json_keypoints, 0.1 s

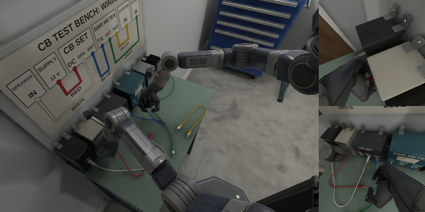R 520 -98 951, -42 58 -70, 88 7 -47, 12, tips 18 28 106, 17 66 108, 7 44 74, -10 40 66, -21 39 60. L 627 90 888, 35 -37 -86, 2 -91 40, 0, tips 16 -37 105, 19 -56 108, 7 -45 62, -10 -43 56, -22 -42 51. Base. Camera 270 278 1602, 29 -53 -80, -88 -47 -1
{"right": {"points": [570.1, -167.5, 1034.6, 505.6, -98.9, 958.5, 533.6, -96.6, 943.5], "thumb": [17.7, 28.0, 106.2], "index": [17.4, 66.2, 107.7], "middle": [6.7, 43.7, 73.7], "ring": [-9.8, 40.2, 66.3], "little": [-21.5, 39.4, 59.6]}, "left": {"points": [584.8, 135.1, 990.9, 627.4, 81.2, 892.0, 627.1, 99.5, 883.9], "thumb": [15.7, -36.8, 105.3], "index": [18.5, -56.1, 108.0], "middle": [6.7, -45.3, 62.4], "ring": [-9.9, -43.0, 56.0], "little": [-21.6, -42.3, 50.8]}, "base": [0.0, 0.0, 0.000]}

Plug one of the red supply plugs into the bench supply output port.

{"right": {"points": [572.4, -167.7, 1033.2, 507.7, -99.1, 957.4, 535.9, -96.7, 942.3], "thumb": [17.7, 27.9, 106.2], "middle": [6.7, 43.1, 73.3], "ring": [-9.8, 40.2, 66.1], "little": [-21.4, 39.3, 59.6]}, "left": {"points": [592.5, 135.7, 992.9, 635.7, 81.5, 894.4, 635.5, 99.8, 886.3], "thumb": [21.7, -59.7, 90.6], "index": [23.6, -33.6, 90.7], "middle": [6.8, -45.3, 62.5], "little": [-21.5, -41.5, 50.3]}, "base": [0.2, 0.0, 0.000]}
